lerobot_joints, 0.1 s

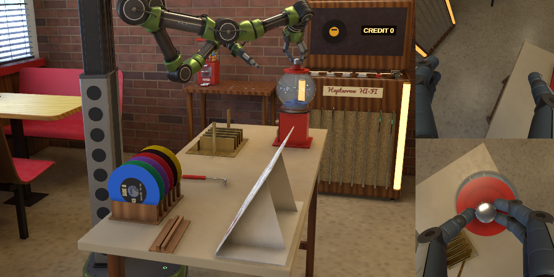R joints -15 70 38 47 -112 64, 759 62 392, 22 26 -94, 77 -64 0, 25, tips 0 -21 145, 12 21 146, -12 21 146. L joints 44 22 104 62 -103 64, 599 503 312, 74 10 -67, 14 -99 0, 126, tips 0 74 145, 12 -72 147, -12 -72 147. Torso joints 688. Base. Camera 420 -2177 690, -3 96 -28, 100 2 -2
{"right_j1.pos": -14.6, "right_j2.pos": 69.8, "right_j3.pos": 37.9, "right_j4.pos": 46.7, "right_j5.pos": -111.6, "right_j6.pos": 63.8, "right_grip.pos": 20, "right_thumb_x.pos": 0.0, "right_thumb_y.pos": -21.3, "right_thumb_z.pos": 145.1, "right_index_x.pos": 11.5, "right_index_y.pos": 21.3, "right_index_z.pos": 146.1, "right_middle_x.pos": -11.5, "right_middle_y.pos": 20.5, "right_middle_z.pos": 146.4, "left_j1.pos": 43.9, "left_j2.pos": 21.5, "left_j3.pos": 104.0, "left_j4.pos": 61.6, "left_j5.pos": -103.3, "left_j6.pos": 63.7, "left_grip.pos": 100, "left_thumb_x.pos": 0.0, "left_thumb_y.pos": 73.6, "left_thumb_z.pos": 145.4, "left_index_x.pos": 11.5, "left_index_y.pos": -71.6, "left_index_z.pos": 147.1, "left_middle_x.pos": -11.5, "left_middle_y.pos": -71.8, "left_middle_z.pos": 146.6, "t1.pos": 688.3, "forward.pos": 0.0, "left.pos": 0.0, "turn_left.pos": 0.0}

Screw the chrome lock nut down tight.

{"right_j1.pos": -14.8, "right_j2.pos": 67.0, "right_j3.pos": 43.7, "right_j4.pos": 47.0, "right_j5.pos": -109.8, "right_j6.pos": 70.2, "right_grip.pos": 15, "right_thumb_x.pos": 0.0, "right_thumb_y.pos": -21.4, "right_thumb_z.pos": 145.6, "right_index_x.pos": 11.5, "right_index_y.pos": 16.5, "right_index_z.pos": 145.6, "right_middle_x.pos": -11.5, "right_middle_y.pos": 15.8, "right_middle_z.pos": 146.8, "left_j1.pos": 43.9, "left_j2.pos": 21.5, "left_j3.pos": 104.1, "left_j4.pos": 61.6, "left_j5.pos": -103.4, "left_j6.pos": 63.7, "left_grip.pos": 100, "left_thumb_x.pos": 0.0, "left_thumb_y.pos": 73.5, "left_thumb_z.pos": 145.4, "left_index_x.pos": 11.5, "left_index_y.pos": -71.6, "left_index_z.pos": 147.1, "left_middle_x.pos": -11.5, "left_middle_y.pos": -71.9, "left_middle_z.pos": 146.6, "t1.pos": 688.2, "forward.pos": 0.0, "left.pos": -0.1, "turn_left.pos": 0.0}
